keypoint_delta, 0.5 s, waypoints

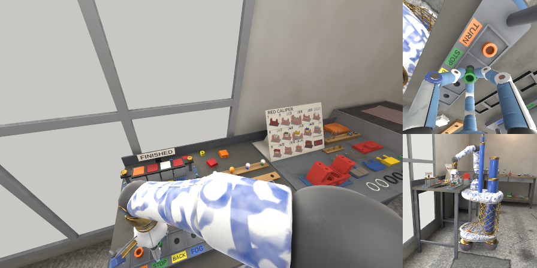R -142 544 180, 0 100 0, -41 0 91, 19, tips 0 -18 146, 14 9 146, -16 9 146. Base. Head -4 34. Camera 1465, 0 56 83, 100 0 0

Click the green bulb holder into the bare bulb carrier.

R498515500509500481492500518t500537472i457476454m543475454 B500500500
